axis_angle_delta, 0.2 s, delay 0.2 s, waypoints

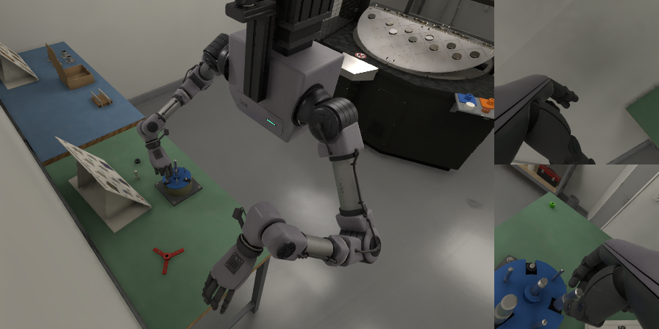R 245 -376 137, 1 2 -100, 13 99 2, 17, tips 15 31 124, 22 63 125, 5 63 125, -11 40 66, -27 38 59. L 440 269 409, 0 0 -100, -100 0 0, 96, tips 15 12 123, 26 -105 124, 5 -106 125, -16 -106 122, -40 -102 103. Base. Camera 650 517 1193, -50 -48 -72, -73 68 5

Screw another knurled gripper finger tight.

right position: 0.0 -0.1 0.1; rotation: 0.01 0.01 1.00 52.1; gripper: 1.8; thumb: 0.0 0.0 0.0; index: 0.0 0.0 0.0; middle: 0.0 0.0 0.0; ring: 0.0 0.0 0.0; little: 0.0 0.0 0.0
left position: 0.1 0.0 0.0; rotation: -0.93 0.29 -0.21 0.1
base: 0.0 0.0 0.0
